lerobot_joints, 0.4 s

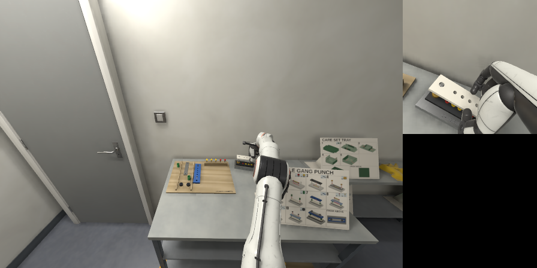R joints 39 53 54 2 43 -27, 749 -477 84, 3 6 -100, 87 -50 -1, 24, tips 23 35 155, 24 97 157, 9 64 89, -15 61 80, -31 59 72. Torso joints 510. Base. Camera 30 129 756, 85 -24 -46, -27 -96 0
{"j1.pos": 38.6, "j2.pos": 53.1, "j3.pos": 54.4, "j4.pos": 2.4, "j5.pos": 43.0, "j6.pos": -27.0, "grip.pos": 18, "thumb_x.pos": 23.4, "thumb_y.pos": 34.7, "thumb_z.pos": 155.3, "index_x.pos": 23.7, "index_y.pos": 96.9, "index_z.pos": 156.5, "middle_x.pos": 8.9, "middle_y.pos": 63.6, "middle_z.pos": 89.1, "ring_x.pos": -14.7, "ring_y.pos": 60.8, "ring_z.pos": 79.6, "little_x.pos": -31.1, "little_y.pos": 59.1, "little_z.pos": 72.4, "t1.pos": 510.2, "forward.pos": 0.0, "left.pos": 0.0, "turn_left.pos": 0.0}

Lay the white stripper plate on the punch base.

{"j1.pos": 38.5, "j2.pos": 54.1, "j3.pos": 56.4, "j4.pos": 4.2, "j5.pos": 39.1, "j6.pos": -27.0, "grip.pos": 7, "thumb_x.pos": 25.2, "thumb_y.pos": 54.7, "thumb_z.pos": 147.8, "index_x.pos": 26.8, "index_y.pos": 77.4, "index_z.pos": 148.3, "middle_x.pos": 8.9, "middle_y.pos": 63.6, "middle_z.pos": 89.0, "ring_x.pos": -14.2, "ring_y.pos": 60.6, "ring_z.pos": 79.5, "little_x.pos": -30.4, "little_y.pos": 59.1, "little_z.pos": 72.6, "t1.pos": 510.2, "forward.pos": 0.1, "left.pos": -0.1, "turn_left.pos": 0.0}
